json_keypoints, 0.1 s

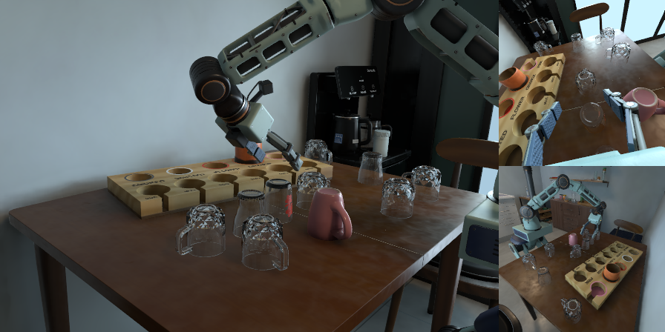R 507 163 141, 2 -75 -66, -100 -2 0, 96. Camera -81 898 373, 65 -71 -26, -73 -68 2
{"arm": {"points": [505.1, 253.5, 219.4, 564.9, 164.1, 140.7, 449.0, 161.8, 140.6]}}

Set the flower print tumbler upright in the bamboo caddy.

{"arm": {"points": [494.2, 264.8, 197.6, 556.2, 173.0, 123.5, 440.4, 167.7, 123.9]}}
